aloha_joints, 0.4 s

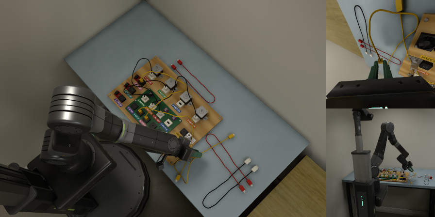R joints 44 33 103 104 0 22, 437 -350 116, 49 -48 -73, -1 83 -56, 13. Torso joints 432. Base. Camera 230 -498 1237, 20 32 -93, 74 -67 -7
[0.776, 0.583, 1.801, 1.810, -0.002, 0.385, 0.12, 0.432, 0.000, 0.000, 0.000]

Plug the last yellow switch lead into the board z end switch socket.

[0.641, 0.453, 1.979, 1.493, -0.106, 0.399, 0.00, 0.431, 0.000, 0.000, 0.000]
